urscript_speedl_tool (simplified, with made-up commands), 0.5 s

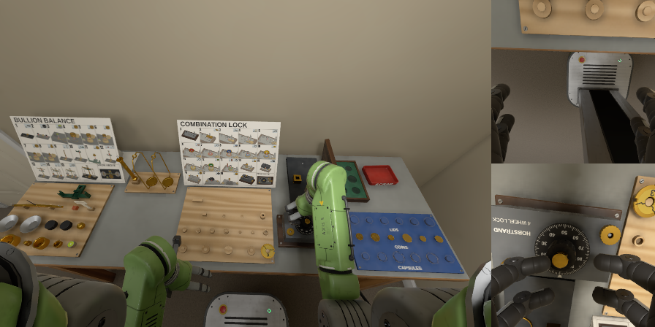R 203 679 282, 0 100 0, -99 0 -11, 39, tips 18 -28 131, 18 27 131, -18 27 131, -18 -27 131. L -183 677 87, 0 100 0, 100 0 -2, 126, tips 18 74 147, 18 -74 147, -18 -74 147, -18 74 147. Base. Camera 798, 0 79 61, 100 0 0

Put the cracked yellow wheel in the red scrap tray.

right: speedl(in_tool([0.085, 0.175, 0.036, 0.00, 0.00, -1.49]), a=5)
right: rq_move(160)
right: set_thumb([0.000, 0.000, -0.002])
right: set_index([0.000, 0.000, 0.000])
right: set_middle([0.000, 0.000, 0.000])
right: set_ring([0.000, 0.000, 0.000])
left: speedl(in_tool([-0.001, -0.001, 0.000, 0.00, 0.00, 0.00]), a=5)
left: rq_move(0)
left: set_thumb([0.000, 0.000, 0.000])
left: set_index([0.000, 0.000, 0.000])
left: set_middle([0.000, 0.000, 0.000])
left: set_ring([0.000, 0.000, 0.000])
set_base([0.000, 0.000, 0.000])
